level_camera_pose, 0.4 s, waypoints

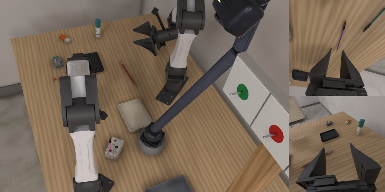R 44 872 1085, -92 39 -3, -6 -6 100, 75. L -132 959 695, -7 99 8, -81 -1 -58, 32. Camera 999, 7 76 64, 100 -9 0
R511718521408539497494494600075 L467740424493599508419499442032

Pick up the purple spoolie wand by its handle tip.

L467741424493599508418499443020
